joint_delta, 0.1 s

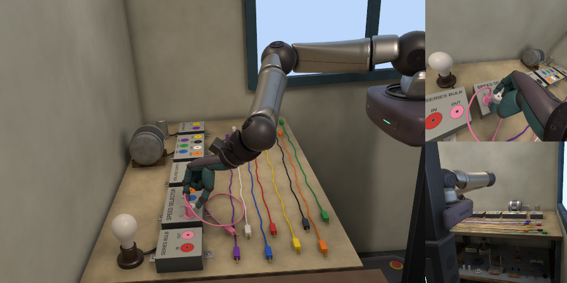R joints 19 92 75 91 39 -82 -47, 658 178 80, 34 19 -92, 71 -70 12, 11, tips 15 28 124, 15 65 126, 7 43 74, -10 40 66, -21 39 60. Torso joints 715. Base. Camera 600 985 580, 0 -92 -40, -100 3 -8

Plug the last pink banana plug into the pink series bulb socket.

R559477523565511548442501t500501501i500500500m500500500r500500500l500500500 B500500500
